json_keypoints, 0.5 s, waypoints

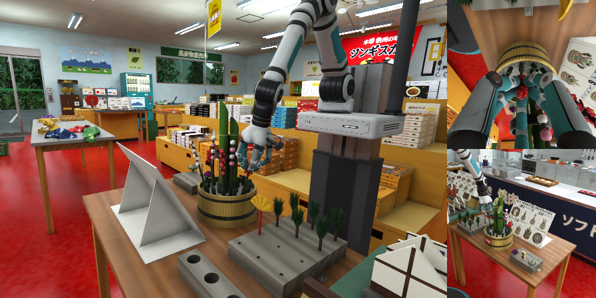R 530 -11 955, 2 -24 -97, 54 -81 21, 20, tips 0 -18 146, 18 -6 146, 11 15 146, -10 14 147, -17 -5 146. Base. Camera 1084 579 1190, -58 -78 -22, -80 59 2
{"arm": {"points": [527.1, 18.3, 1071.8, 518.9, 5.7, 951.1, 540.7, -26.9, 959.7], "thumb": [0.0, -18.3, 145.9], "index": [18.0, -5.8, 146.0], "middle": [11.1, 14.8, 146.4], "ring": [-9.9, 14.4, 146.7], "little": [-16.6, -5.3, 146.1]}, "base": [0.0, 0.0, 0.000]}

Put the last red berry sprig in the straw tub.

{"arm": {"points": [527.1, 18.2, 1071.6, 513.8, 13.1, 948.9, 545.7, -34.5, 961.4], "thumb": [0.0, -26.8, 146.3], "index": [26.4, -9.0, 146.0], "middle": [16.2, 21.9, 146.0], "ring": [-16.5, 22.7, 146.1], "little": [-26.1, -8.5, 146.1]}, "base": [0.0, -0.2, 0.000]}
